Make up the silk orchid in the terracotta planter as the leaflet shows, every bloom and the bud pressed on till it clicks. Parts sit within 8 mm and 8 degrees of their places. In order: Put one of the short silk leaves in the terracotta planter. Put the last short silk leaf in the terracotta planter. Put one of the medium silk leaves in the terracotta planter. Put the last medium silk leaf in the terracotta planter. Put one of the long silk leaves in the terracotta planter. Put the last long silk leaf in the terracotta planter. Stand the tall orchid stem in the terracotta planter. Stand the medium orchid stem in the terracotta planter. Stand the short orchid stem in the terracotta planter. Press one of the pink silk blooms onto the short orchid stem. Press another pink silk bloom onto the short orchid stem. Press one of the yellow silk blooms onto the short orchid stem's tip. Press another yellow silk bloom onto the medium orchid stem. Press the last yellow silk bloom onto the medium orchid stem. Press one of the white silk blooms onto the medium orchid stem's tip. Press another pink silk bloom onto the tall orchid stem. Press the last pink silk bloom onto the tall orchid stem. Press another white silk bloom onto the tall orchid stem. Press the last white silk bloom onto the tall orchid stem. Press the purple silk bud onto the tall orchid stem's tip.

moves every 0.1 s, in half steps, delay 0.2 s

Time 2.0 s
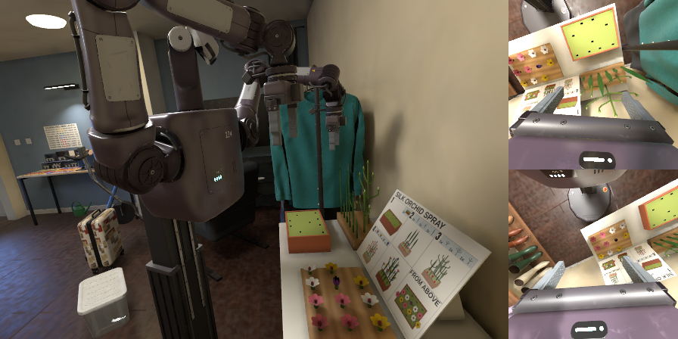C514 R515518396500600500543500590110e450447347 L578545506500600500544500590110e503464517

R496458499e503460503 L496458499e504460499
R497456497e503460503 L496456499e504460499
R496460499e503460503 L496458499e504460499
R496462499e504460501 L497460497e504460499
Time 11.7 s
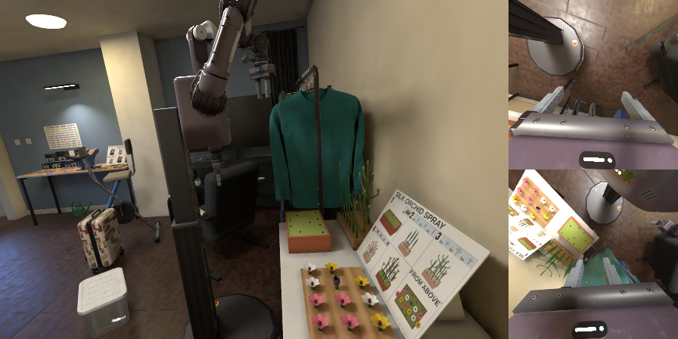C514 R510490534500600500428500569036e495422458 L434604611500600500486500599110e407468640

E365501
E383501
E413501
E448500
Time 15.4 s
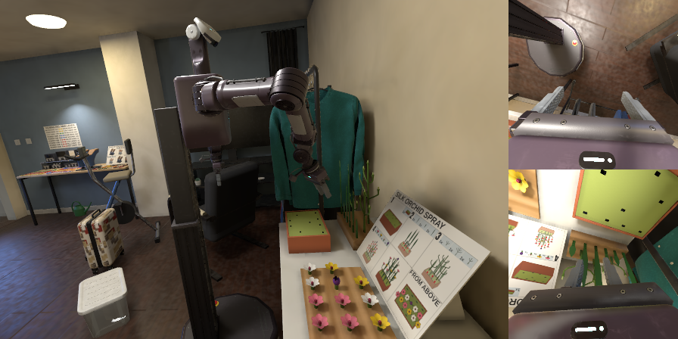C514 R566599495546587514471500596036e522494423 L434604611500600500486500599110e407468640

R541550474505530482500
R553556473503528489500
R561560475501526498500
R559558480501520502500
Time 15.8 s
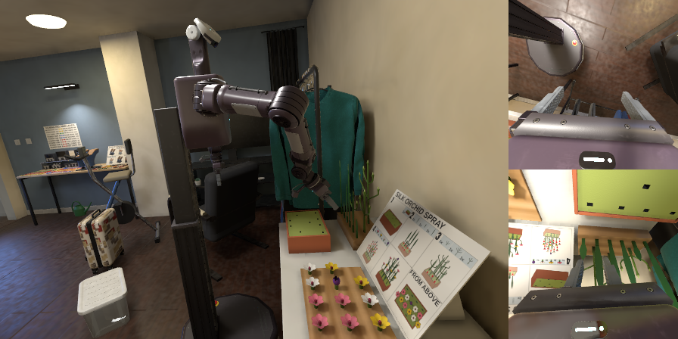C514 R574610489560580504494500600036e522506426 L434604611500600500486500599110e407468639

R548552485501514502500e512532542
R533538491
R520522497
R508510498
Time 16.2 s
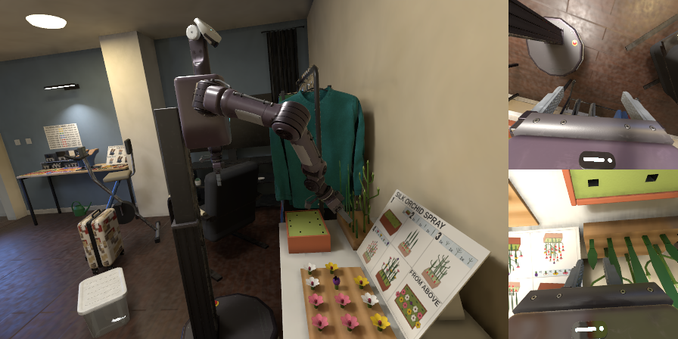C514 R586623485560580495508500600036e524513435 L434604611500600500486500599110e407468639

hold
hold
hold
hold
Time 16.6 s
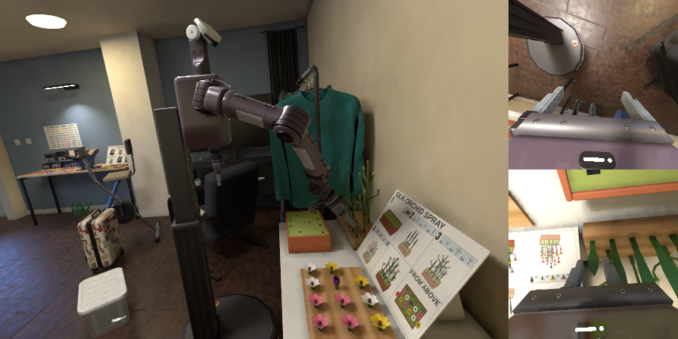C514 R588625485560580496507500600036e524514436 L434604611500600500486500599110e407468639

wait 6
R498498501500502500500
hold
R498500499
hold
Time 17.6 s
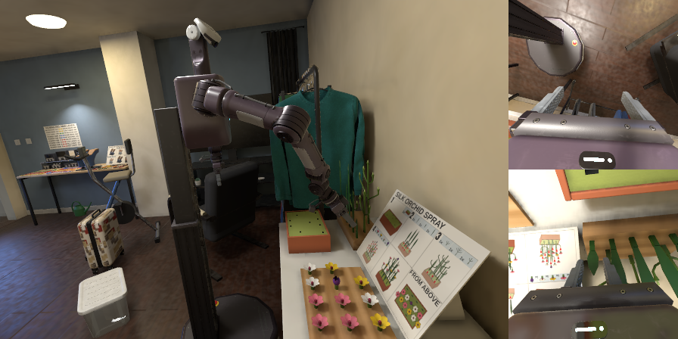C514 R588625485560580495508500600036e524514436 L434604611500600500486500599110e407468639

hold
hold
R506508498
R513516496
R517522495
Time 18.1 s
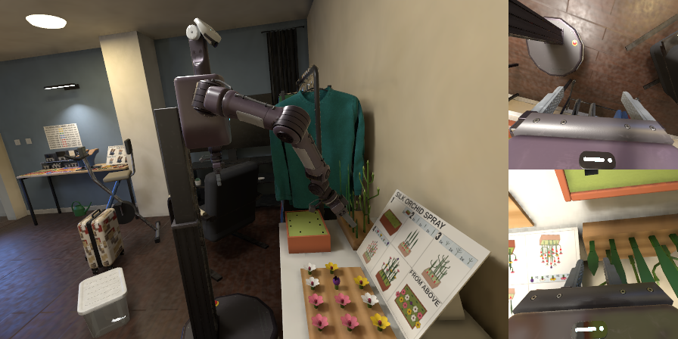C514 R589626485560580495508500600036e524515437 L434604611500600500486500599110e407468639

R517524495
R513518496
R507512496
R501506498
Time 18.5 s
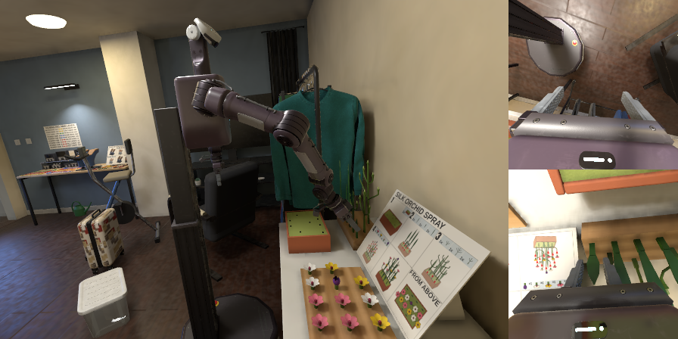C514 R593631484560580495508500600036e524518441 L434604611500600500486500599110e407468639

R499500498
hold
R499498498502500499464
hold
hold
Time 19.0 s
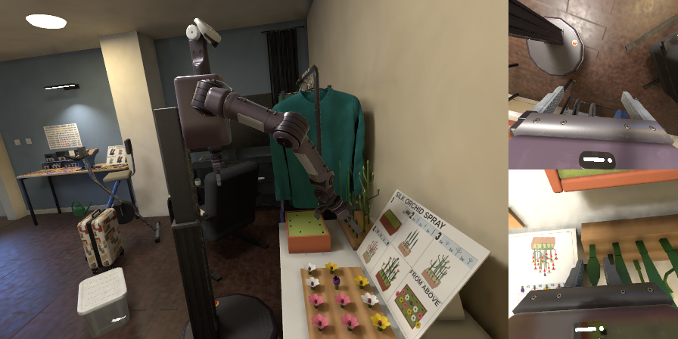C514 R593632484560580495508500600036e524519441 L434604611500600500486500599110e407468639

hold
hold
hold
hold
